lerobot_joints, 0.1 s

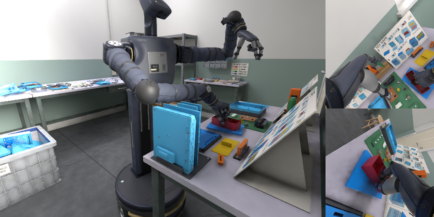R joints 64 1 -95 92 43 -45 -11, 422 218 45, 46 11 -88, -23 97 0, 0, tips 16 41 124, 24 54 126, 6 53 125, -10 43 56, -22 42 51. L joints 83 76 -44 124 83 -98 44, 433 328 378, 0 0 -100, -100 0 0, 96, tips 15 12 123, 23 -106 124, 6 -106 125, -10 -40 66, -22 -39 59. Torso joints 647. Base. Camera 914 -519 381, -79 54 -30, 57 82 -1
{"right_j1.pos": 64.4, "right_j2.pos": 1.3, "right_j3.pos": -94.6, "right_j4.pos": 92.0, "right_j5.pos": 43.0, "right_j6.pos": -44.7, "right_j7.pos": -10.8, "right_grip.pos": 0, "right_thumb_x.pos": 16.4, "right_thumb_y.pos": 40.6, "right_thumb_z.pos": 124.0, "right_index_x.pos": 23.5, "right_index_y.pos": 54.1, "right_index_z.pos": 125.9, "right_middle_x.pos": 6.1, "right_middle_y.pos": 52.8, "right_middle_z.pos": 124.9, "right_ring_x.pos": -10.1, "right_ring_y.pos": 42.7, "right_ring_z.pos": 55.7, "right_little_x.pos": -22.2, "right_little_y.pos": 42.1, "right_little_z.pos": 51.0, "left_j1.pos": 82.9, "left_j2.pos": 76.0, "left_j3.pos": -44.1, "left_j4.pos": 124.5, "left_j5.pos": 83.4, "left_j6.pos": -97.7, "left_j7.pos": 44.0, "left_grip.pos": 100, "left_thumb_x.pos": 15.1, "left_thumb_y.pos": 12.3, "left_thumb_z.pos": 123.0, "left_index_x.pos": 23.2, "left_index_y.pos": -105.5, "left_index_z.pos": 124.3, "left_middle_x.pos": 6.0, "left_middle_y.pos": -106.2, "left_middle_z.pos": 125.3, "left_ring_x.pos": -10.0, "left_ring_y.pos": -40.0, "left_ring_z.pos": 66.4, "left_little_x.pos": -21.7, "left_little_y.pos": -38.8, "left_little_z.pos": 59.5, "t1.pos": 647.4, "forward.pos": 0.0, "left.pos": 0.0, "turn_left.pos": 0.0}

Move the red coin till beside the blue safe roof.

{"right_j1.pos": 64.4, "right_j2.pos": 1.1, "right_j3.pos": -94.7, "right_j4.pos": 91.9, "right_j5.pos": 42.8, "right_j6.pos": -45.0, "right_j7.pos": -10.8, "right_grip.pos": 2, "right_thumb_x.pos": 16.4, "right_thumb_y.pos": 38.6, "right_thumb_z.pos": 124.0, "right_index_x.pos": 23.6, "right_index_y.pos": 57.1, "right_index_z.pos": 125.9, "right_middle_x.pos": 6.0, "right_middle_y.pos": 55.8, "right_middle_z.pos": 124.9, "right_ring_x.pos": -10.2, "right_ring_y.pos": 42.8, "right_ring_z.pos": 55.3, "right_little_x.pos": -21.6, "right_little_y.pos": 41.7, "right_little_z.pos": 51.3, "left_j1.pos": 82.9, "left_j2.pos": 76.0, "left_j3.pos": -44.1, "left_j4.pos": 124.4, "left_j5.pos": 83.4, "left_j6.pos": -97.6, "left_j7.pos": 44.0, "left_grip.pos": 100, "left_thumb_x.pos": 15.1, "left_thumb_y.pos": 12.0, "left_thumb_z.pos": 123.1, "left_index_x.pos": 23.1, "left_index_y.pos": -105.7, "left_index_z.pos": 124.2, "left_middle_x.pos": 6.0, "left_middle_y.pos": -106.2, "left_middle_z.pos": 125.3, "left_ring_x.pos": -9.9, "left_ring_y.pos": -39.9, "left_ring_z.pos": 66.6, "left_little_x.pos": -21.5, "left_little_y.pos": -38.8, "left_little_z.pos": 59.3, "t1.pos": 647.3, "forward.pos": 0.0, "left.pos": 0.0, "turn_left.pos": 0.0}
